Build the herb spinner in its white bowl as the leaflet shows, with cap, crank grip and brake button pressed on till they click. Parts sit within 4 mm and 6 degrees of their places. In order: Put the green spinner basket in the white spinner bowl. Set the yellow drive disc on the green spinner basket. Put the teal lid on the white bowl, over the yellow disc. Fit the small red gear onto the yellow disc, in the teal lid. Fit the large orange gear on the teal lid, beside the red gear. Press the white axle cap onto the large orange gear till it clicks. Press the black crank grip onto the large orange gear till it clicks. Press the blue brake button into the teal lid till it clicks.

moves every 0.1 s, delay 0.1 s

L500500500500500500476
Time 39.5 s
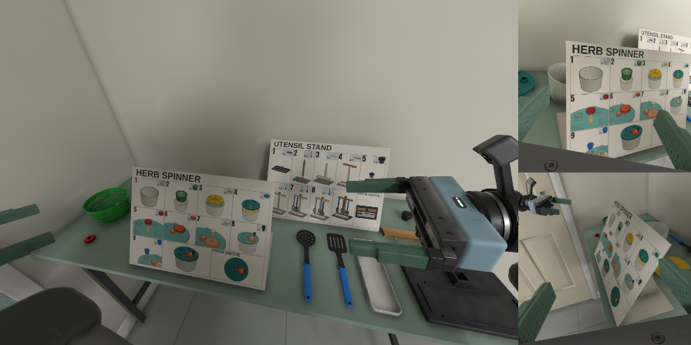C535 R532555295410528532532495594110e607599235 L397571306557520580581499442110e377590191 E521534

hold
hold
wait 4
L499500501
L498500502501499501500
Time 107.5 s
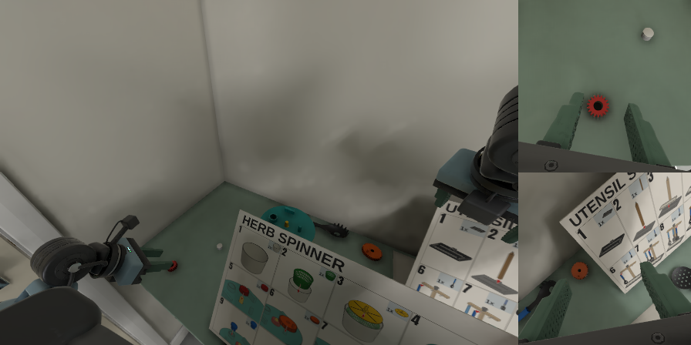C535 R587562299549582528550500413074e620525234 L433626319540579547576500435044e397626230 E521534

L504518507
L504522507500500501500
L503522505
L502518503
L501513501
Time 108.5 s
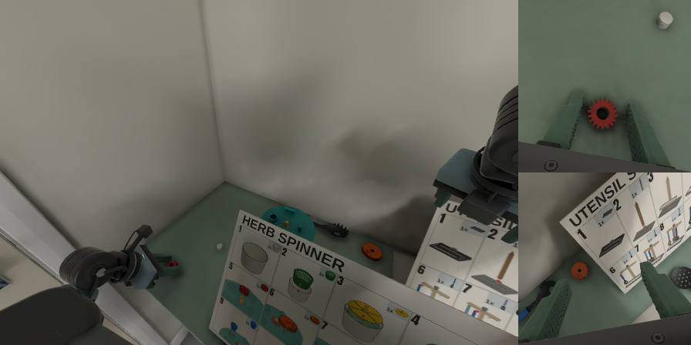C535 R587562299549582528550500413074e620525234 L435638322539579547576500435044e400627227 E521534

L500500500500500500460
L500500500500501500471
hold
hold
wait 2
L504492500500503500500e500501508
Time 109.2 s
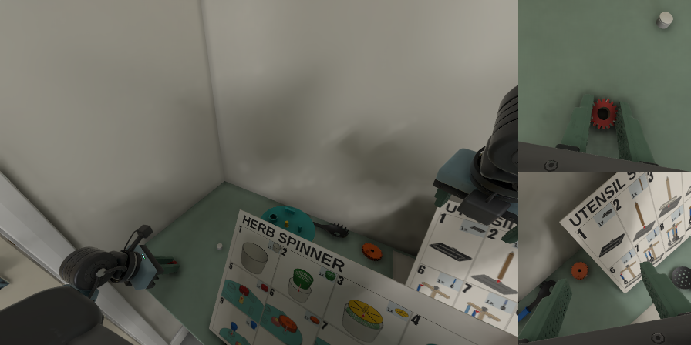C535 R587562299549582528550500413074e620525234 L435638322540579547576500435025e400627227 E521534

L511484501500508500500
L524481504500513500500
L535482507500517499500
L541482509500518499500
L543480509500518499500e507498548
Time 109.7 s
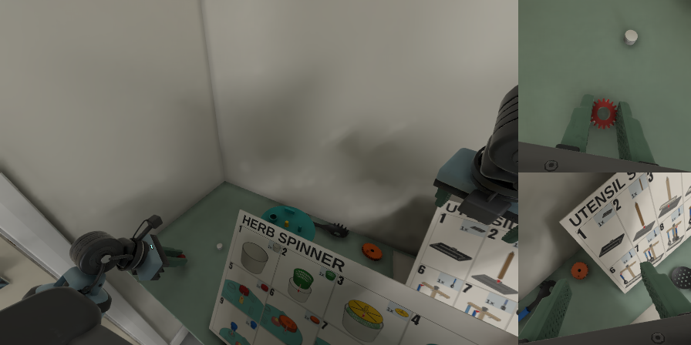C535 R587562299549582529550500413074e620525234 L445631323547579539563501422025e398627238 E521534

L543478510500518500500e512496550
L543478511500518500500e511492552
L542477511500518499500e504484553
L541477511500518499500e508482551
L540477511500518499500e512479549
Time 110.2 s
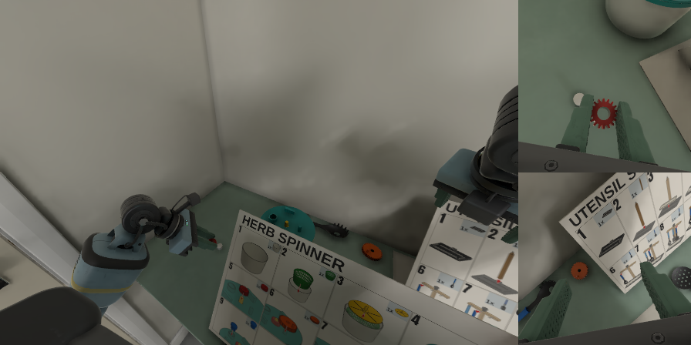C535 R587562299549582528550500413074e620525234 L468619329558579520533500406025e402622266 E521534

L540478511500518499500e515477547
L541479510500518500500e522478543
L542481509500517500500e524476541
L542483509500517499500e529477536
L542485508500518499500e535479531
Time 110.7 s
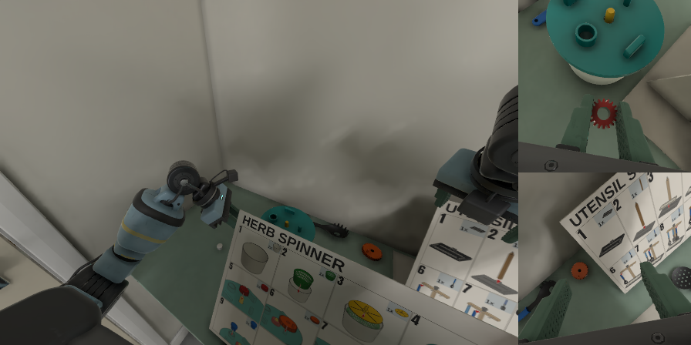C535 R587562299550582528550500413074e620525234 L491608334561579499499500400025e412610292 E521534

L544487507500518499500e534475529
L543491506500518500500e534475525
L540496504500517500500
L536501501500517500500
L524508500501515500500
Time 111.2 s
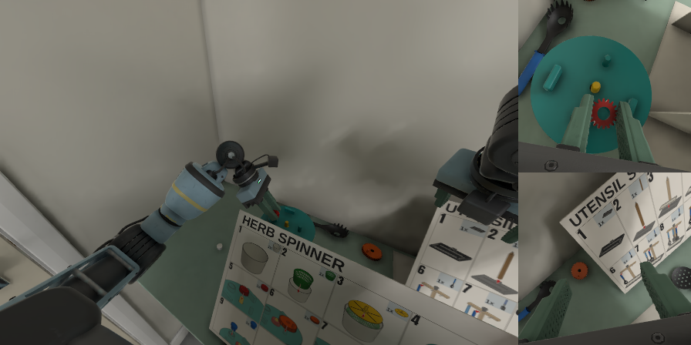C535 R587562299550582528550500413074e620525234 L514602338558579478465499406025e432597307 E521534

L513512500501511500500
L505509500500506499500
L501503500
L500500500500500500500
L500500500
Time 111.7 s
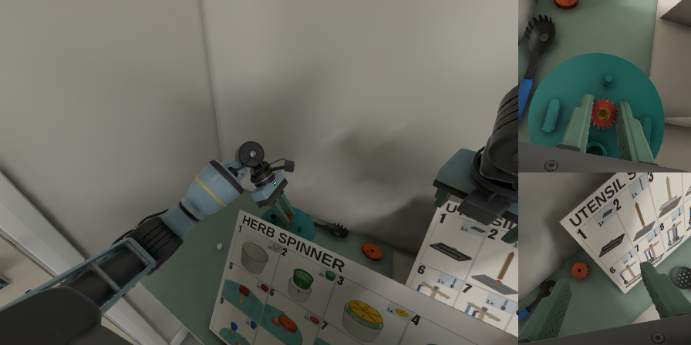C535 R587562299549582528550500413074e620525234 L521606338553579469449500414025e440595308 E521534

hold
L500502499
L501504499
L501505499
L501505499
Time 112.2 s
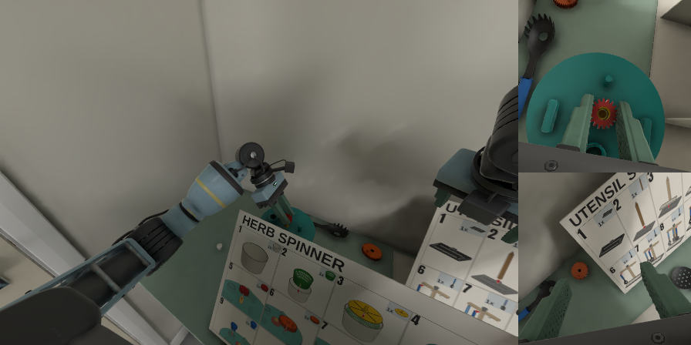C535 R587562299549582528550500413074e620525234 L522606338553579469450500414025e440595308 E521534

L500505500
L500505500
L500506500
L500506500
L500505500
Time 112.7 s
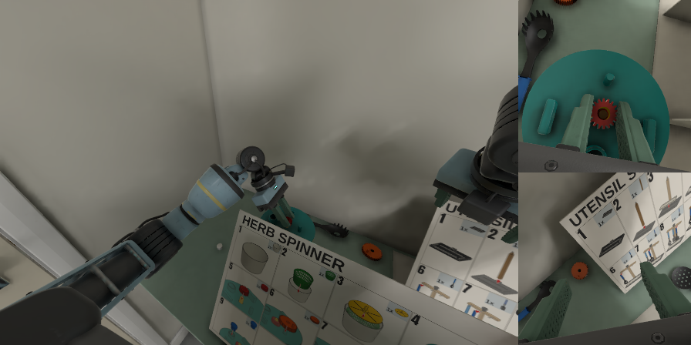C535 R587562299549582528550500413074e620525234 L522609338553579469450500414025e439596308 E521534

L500505500
L500505500
L500505500
L500505500
L500505500
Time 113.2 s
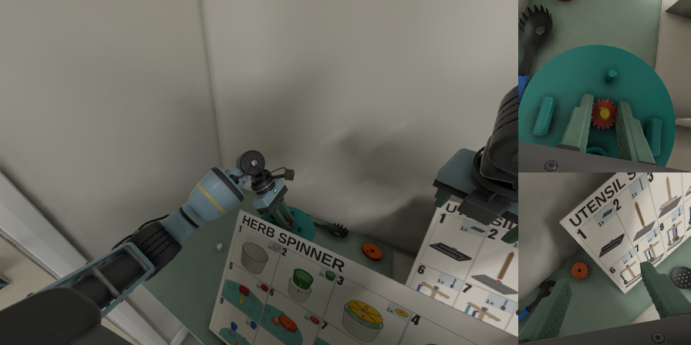C535 R587562299549582528550500413074e620525234 L522612338553579469450500414025e439597307 E521534

L500500500
hold
hold
hold
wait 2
L500500500500500500511
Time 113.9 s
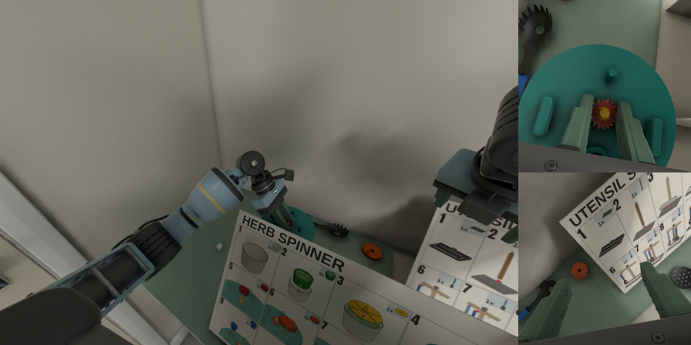C535 R587562299549582528550500413074e620525234 L522612338553579469450500414025e439597307 E521534

hold
hold
hold
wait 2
R500513511500494500500e500498499 L498486501500496499500
R500527523500488500500e500503502 L496473503499492498500
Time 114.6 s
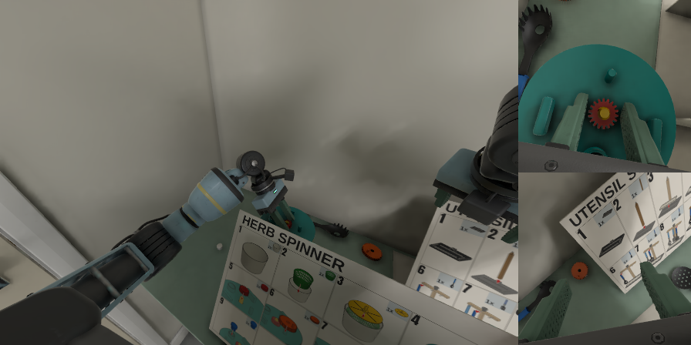C535 R587562299549582529550500413074e620525234 L522612338553579469450500414036e439597307 E521534

R499533532500491501500e496511512 L489474503498488496500
R497535538499496501500 L481482501497485494500
R494535541499501501500 L473492498497484492500
R491535540500504500500 L469499495498483492500
R492539534500505500500 L465509491498483493500
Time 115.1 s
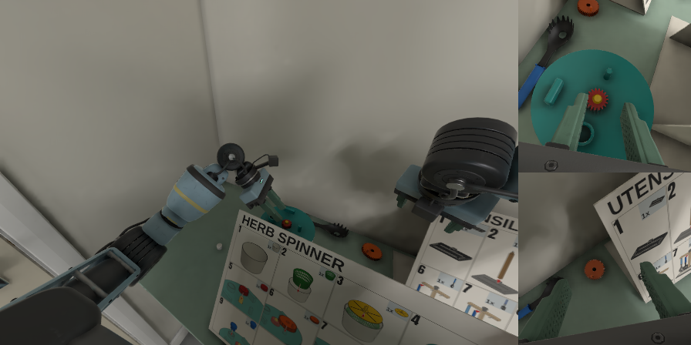C535 R585579317545583532559500419074e615531243 L514601338566572480471500404036e428601304 E521534

R494543528501506500500 L462515489499483494500
R499548519501507499500 L461521488499482497500e456522459
R505552510501506498500 L461524489500482499500
R511552503501506499500 L462527491500482501500
R515551499501506499500 L464528494499482502500
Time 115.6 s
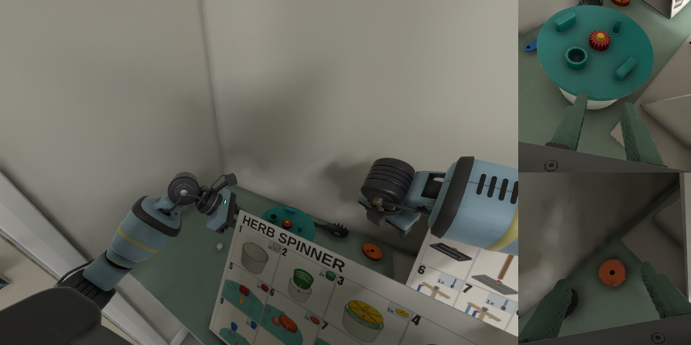C535 R584604330549583527549500413074e606544255 L493610332575566504505500400036e404612284 E521534

R513546500501506499500 L467526499499482504500
R509539502500506499500 L470524504499482505500e483504472
R504522502 L473521508498483506500e491504480
R501507501 L474517510497483506500
L474508511497483506500
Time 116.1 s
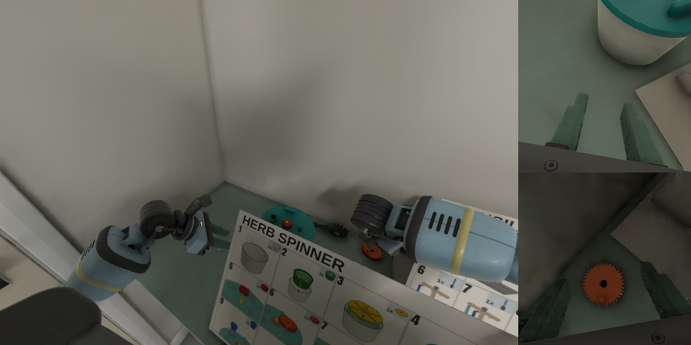C535 R589626330553582523540499408074e604557258 L475624333564572527538500408036e391615267 E521534

L476502511498485505500
L485500507499491503500
hold
R500500500
hold
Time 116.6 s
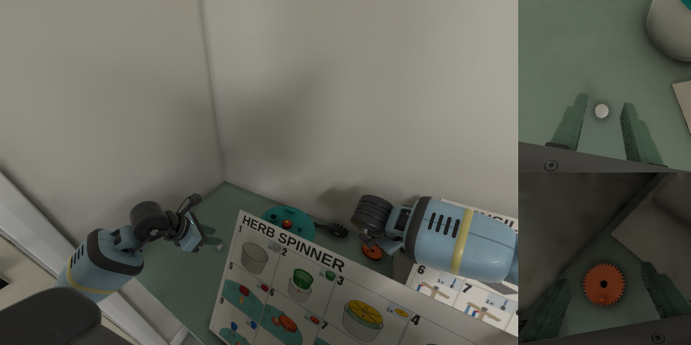C535 R589626331553582523540499409074e604557258 L466626337553577537557500418036e388615265 E521534

R500502501
R501509504501499500500
R502517506501498500500
R502521505
R501522502
R500518501
